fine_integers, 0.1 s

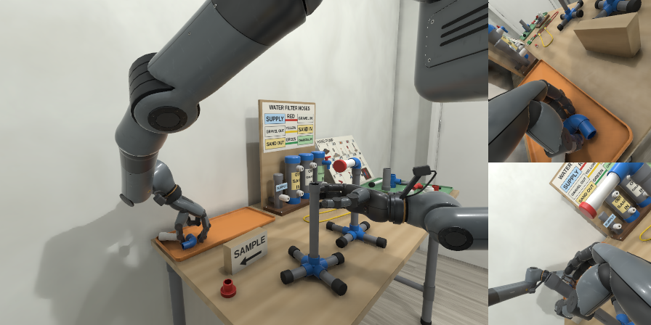R 331 176 182, -17 99 -1, 99 17 -1, 46, tips 17 15 124, 26 77 125, 6 78 124, -15 78 121. L 472 517 25, 0 11 -99, -44 89 9, 38, tips 17 -20 123, 26 -74 125, 6 -74 124, -13 -40 66. Camera -173 343 351, 99 1 -16, 1 -100 -4
33104,17639,18157,-10913,-12866,-10755,4579,1691,1530,12396,2626,7684,12487,560,7833,12447,-1540,7839,12090,47225,51664,2473,-7063,30267,1620,3764,1709,-1970,12327,2595,-7362,12501,560,-7405,12447,-1312,-4041,6649

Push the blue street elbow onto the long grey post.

32922,18516,18533,-10913,-12871,-10769,4198,1690,1652,12395,2645,7484,12485,560,7561,12447,-1550,7551,12089,47245,51771,2218,-7073,30244,1653,3787,1727,-1993,12326,2604,-7346,12498,560,-7335,12442,-1319,-4041,6659
